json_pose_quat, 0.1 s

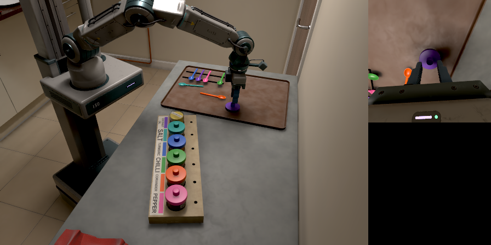R 630 257 57, -1 0 -100, 59 -81 0, 33. Base. Camera 1032 -592 679, -47 61 -63, 80 60 -1
{"arm": {"position": [0.630, 0.257, 0.057], "rotation": [0.001, -0.951, -0.310, 0.003], "gripper": 0.033}, "base": [0.000, 0.000, 0.000]}

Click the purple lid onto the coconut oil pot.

{"arm": {"position": [0.631, 0.256, 0.051], "rotation": [0.001, -0.951, -0.311, 0.002]}}
